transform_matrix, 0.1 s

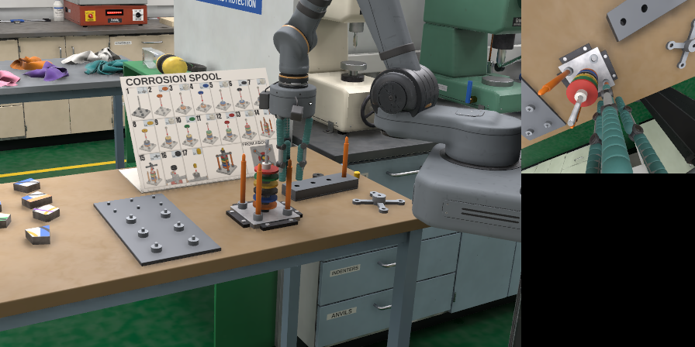R 465 -70 911, 0 1 -100, -38 -93 0, 30. Camera -2 1298 1401, 35 -88 -32, -93 -37 3
matrix: 0.927 -0.375 -0.005 0.465 -0.375 -0.927 0.006 -0.070 -0.007 -0.004 -1.000 0.911; gripper: 0.030

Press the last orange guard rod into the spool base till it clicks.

matrix: 0.925 -0.379 -0.004 0.465 -0.379 -0.925 0.006 -0.073 -0.006 -0.004 -1.000 0.944
